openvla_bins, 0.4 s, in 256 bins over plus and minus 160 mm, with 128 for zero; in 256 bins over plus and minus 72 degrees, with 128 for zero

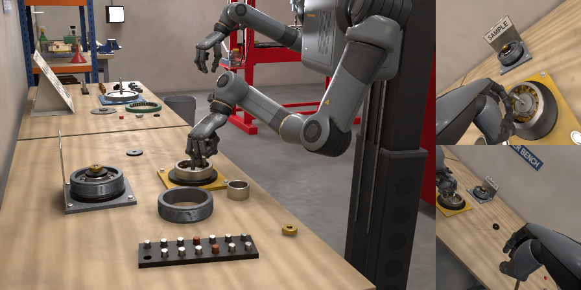R -32 -279 1631, -1 95 31, -89 14 -44, 17, tips 17 30 124, 25 63 125, 6 63 125, -13 40 67. L -39 41 1265, 7 95 29, 77 -24 60, 1, tips 18 -32 108, 25 -56 109, 6 -44 68, -13 -41 61. Camera 492, 0 -95 -30

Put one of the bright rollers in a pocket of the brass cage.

128 128 128 128 128 128 44 128 128 128 128 128 128 128 128 128 128 128 128 132 134 129 127 128 127 1 128 128 128 128 128 128 128 128 128 128 128 128
